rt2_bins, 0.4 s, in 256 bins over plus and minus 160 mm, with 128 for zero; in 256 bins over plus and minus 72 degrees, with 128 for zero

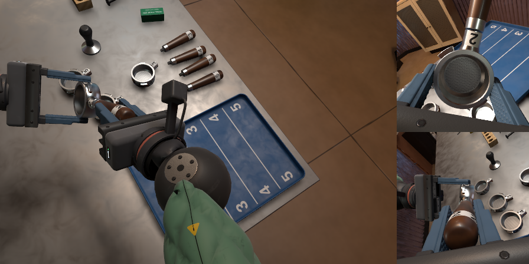R 752 112 304, 0 91 -42, 92 -16 -36, 29. L 732 211 223, 81 -50 -32, -58 -56 -59, 69. Camera 679 -119 708, 35 26 -90, 76 -65 11

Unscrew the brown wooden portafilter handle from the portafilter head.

0 125 128 128 123 74 175 210 128 128 128 128 128 128 117
